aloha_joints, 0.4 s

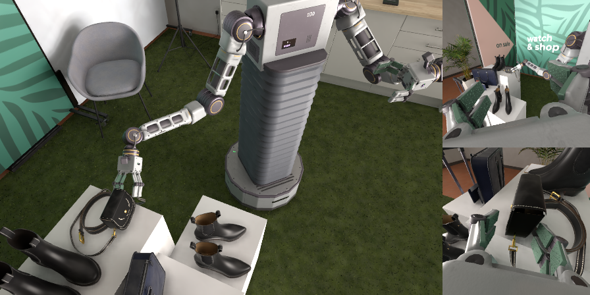R joints 7 22 72 76 -132 61 -44, 384 -882 60, 78 -36 -51, -51 -83 -21, 75. L joints 37 23 -13 99 -64 88 -37, 534 67 428, -22 -97 -9, -95 19 24, 112. Torso joints 509. Camera 1056 -718 1021, -60 22 -77, 36 93 -2
[0.652, 0.400, -0.227, 1.719, -1.125, 1.531, -0.651, 1.00, 0.114, 0.379, 1.260, 1.329, -2.297, 1.067, -0.773, 0.67, 0.509]

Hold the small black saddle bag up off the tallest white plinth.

[0.652, 0.400, -0.227, 1.720, -1.124, 1.531, -0.651, 1.00, 0.124, 0.390, 1.251, 1.302, -2.300, 1.050, -0.779, 0.67, 0.509]
